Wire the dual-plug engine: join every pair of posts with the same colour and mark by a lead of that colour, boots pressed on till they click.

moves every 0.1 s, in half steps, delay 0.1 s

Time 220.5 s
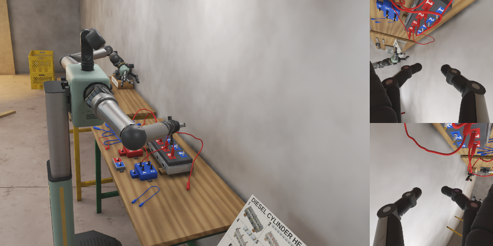C523 R506677653524535590405528515035t500473645i523603629m500526646r477603629e460636521 L425653780568554451558500581034t500527645i523397629m500475647r477397629e313625771

R572518441446498521500
R561526453446502525500
R548532462445504527500
R536536471444506524500
R527540478444508520500e588486599
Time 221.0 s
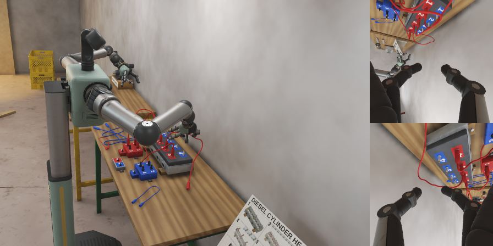C523 R523684638511577563401510505035t500473645i523603629m500526646r477603629e472634530 L426653780568554451558500581034t500527645i523397629m500475647r477397629e313625771

R523548483441508516500e583466608
R519552485441508514500e575452615 Le503498499
R514564491440506511500e566442623
R511576492440504506500e555436636
R506592497440504502500e544448651
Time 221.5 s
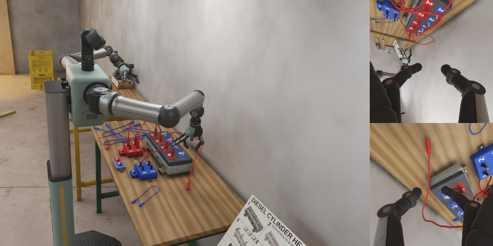C523 R528699634500599514401498511035t500473645i523603629m500526646r477603629e491625557 L425653780568554451558500581034t500527645i523397629m500475647r477397629e313625771

R501608498441502500500e532470669
R500620500446498499500e519498678
R500622500456496497500e502530666
R498624499464496499500e490570646
R498618499472496501500e476594621
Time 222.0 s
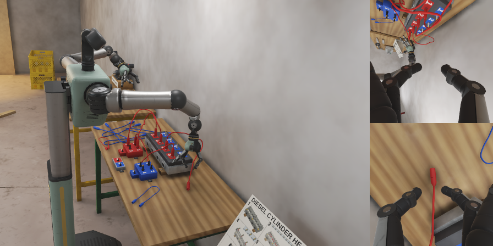C523 R529730633499594467401503511035t500473645i523603629m500526646r477603629e498621600 L425653780568554451558500581034t500527645i523397629m500475647r477397629e313625771

R496592498486496501500
R496560498
R497528496
hold
hold
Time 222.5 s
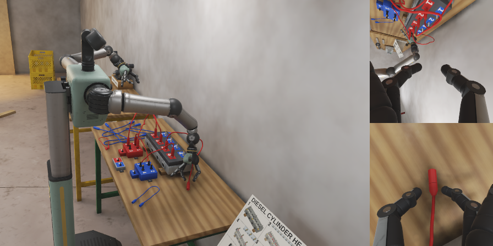C523 R529748633499591458400503509035t500473645i523603629m500526646r477603629e494637618 L425653780568554451558500581034t500527645i523397629m500475647r477397629e313626771

hold
hold
hold
R497502489514500499500
R492506485530500498500
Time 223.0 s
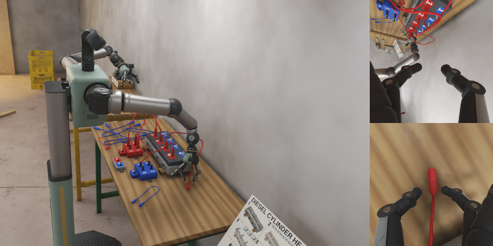C523 R528748633499591459400503508035t500473645i523603629m500526646r477603629e494637618 L425653780568554451558500581034t500527645i523397629m500475647r477397629e313626771

R492504482538500497500
R492504485538500497500
R494506490523500499500
R496510498
R498516504
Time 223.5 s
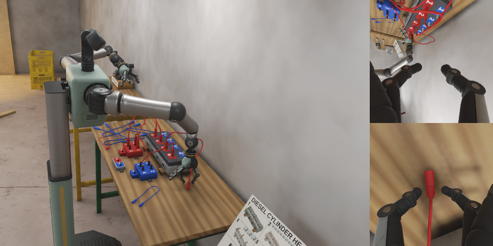C523 R527750630501599484400503509035t500473645i523603629m500526646r477603629e499633592 L425653779568554451558500581034t500527645i523397629m500475647r477397629e313626771

R499520502
R499518497
R498514495
hold
hold
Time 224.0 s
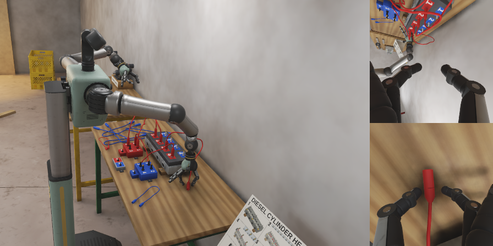C523 R527755631501599484400503509035t500473645i523603629m500526646r477603629e498636593 L425653780568554451558500581034t500527645i523397629m500475647r477397629e313626771

Rt500502500m500499500
Rt500505500m500495500
Rt500505500
Rt500505500
Rt500505500m500496500
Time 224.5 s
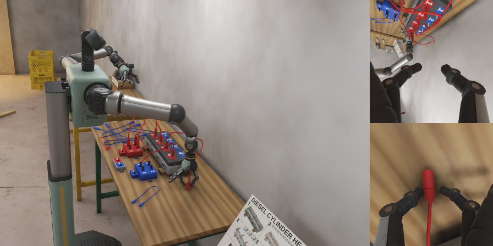C523 R527755631501599484400503509027t500477645i523603629m500522646r477603629e498636593 L425653780568554451558500581034t500527645i523397629m500475647r477397629e313626771

Rt500505500m500496500
Rt500505500m500496500
Rt500505500m500496500
Rt500505500m500496500
Rt500505500m500496500
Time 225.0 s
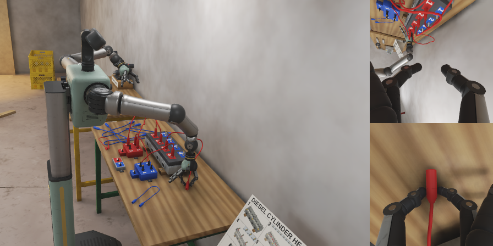C523 R527755631501599484400503509016t500483645i523603629m500517646r477603629e498636593 L425653780568554451558500581034t500527645i523397629m500475647r477397629e313626771

Rt500508497i500499501m500488496
Rt500523487i500497503m500465479r500497503
Rt500536475i500494505m500449458r500494505
Rt500539471i500492506m500447451r500492506
Rt500535475i500493505m500450457r500493505
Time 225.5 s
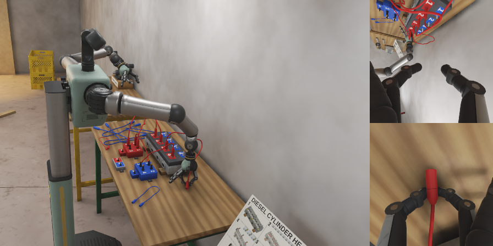C523 R527755631501599484400503509007t500488643i523599632m500513645r477599632e498636593 L425653780568554451558500581034t500527645i523397629m500475647r477397629e313626771

Rt500530481i500494505m500455466r500494505
Rt500524487i500493504m500460474r500493504
Rt500519491i500493504m500466481r500493504
Rt500515494i500493505m500472486r500493505
Rt500516493i500499501r500499501
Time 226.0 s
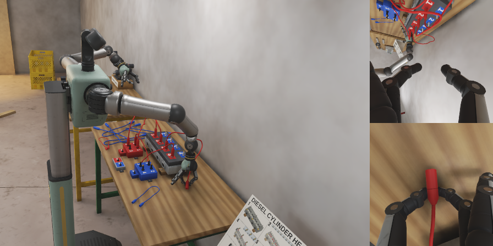C523 R527755631501599484400503509007t500489643i523586642m500513645r477586642e498636593 L425653780568554451558500581034t500527645i523397629m500475647r477397629e313626771

hold
Rt500515493m500476488
Rt500506497i500499500m500489496r500501500
Rt500499500i500498501m500500501r500499501
Ri500498501m500501500
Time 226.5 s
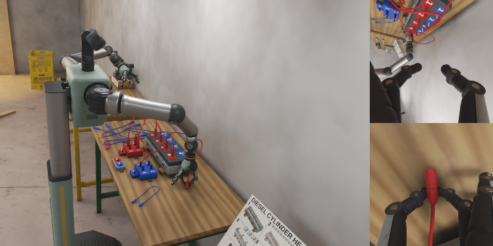C523 R527755631501599484400503509009t500487644i523586642m500514645r477586642e498636593 L425653780568554451558500581034t500527645i523397629m500475647r477397629e313626771

Ri500498502
Rt500499500m500500499
Rt500497500i500501500m500501499r500501500
Rt500492500i500505497m500506500r500505497
Rt500487500i500513491m500511500r500508494
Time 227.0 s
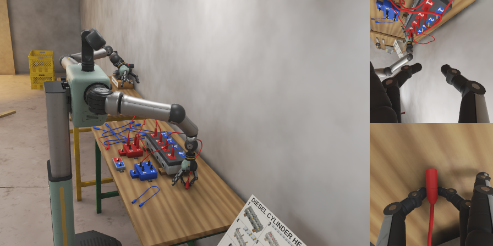C523 R527755631501599484400503509014t500484644i523584643m500516645r477586642e498636593 L425653780568554451558500581034t500527645i523397629m500475647r477397629e313626771

Rt500490501i500510493m500509501r500513491
Ri500512491m500505501
hold
R499498497r500504497
R499476497r500504497
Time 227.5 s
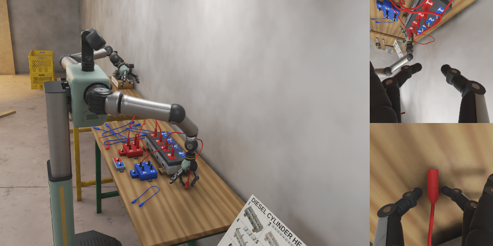C523 R527755631501599484400503509034t500474645i523598633m500525647r477597634e498636593 L425653780568554451558500581034t500527645i523397629m500475647r477397629e313626771

R497452496i500504496r500504497
R499456497i500503497r500504496
Ri500503497r500504496
Ri500504496
Ri500504496
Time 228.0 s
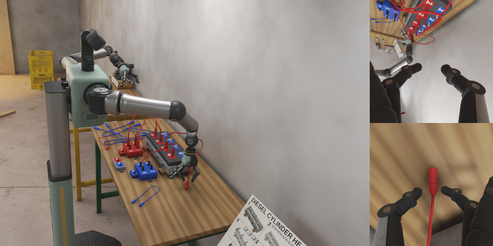C523 R527748631501599484400503509034t500474645i523599632m500525647r477601630e499631591 L425653780568554451558500581034t500527645i523397629m500475647r477397629e313626771

hold
hold
R493504496505508498500
R488512496508514498500
R491518495505510498500
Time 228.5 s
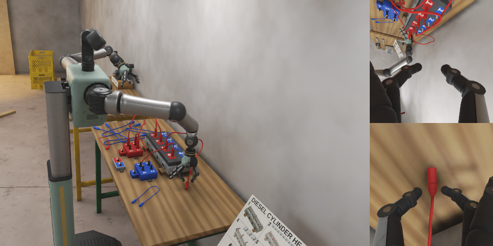C523 R526749631501599486401503513034t500474645i523599632m500525647r477602629e499632590 L425653780568554451558500581034t500527645i523397629m500475647r477397629e313626771

R496520498502504501500
R498518499
R498512499
R498506499
R499500497
